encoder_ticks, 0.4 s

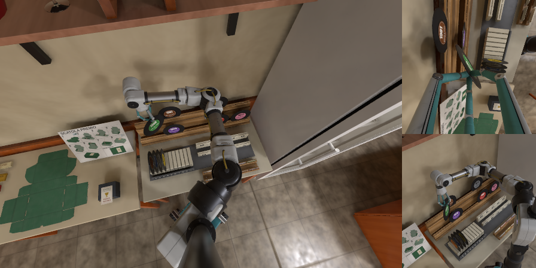R joints 82 45 -74 101 86 -102 -66, 597 -234 398, 0 -1 -100, -51 86 -1, 0, tips 0 -3 199, 6 4 199, -4 3 199. Torso joints 530. Base. Head -49 64. Camera 17 -56 1269, 28 -32 -90, -75 -66 0
2986,2562,1202,3198,3027,889,1298,0,0,-3,199,6,4,199,-4,3,199,530,0,0,2048,1494,2779

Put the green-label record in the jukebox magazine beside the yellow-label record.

2940,2624,1198,3375,3030,909,1165,25,0,16,191,-18,-10,187,18,-10,187,530,0,0,2048,1495,2778
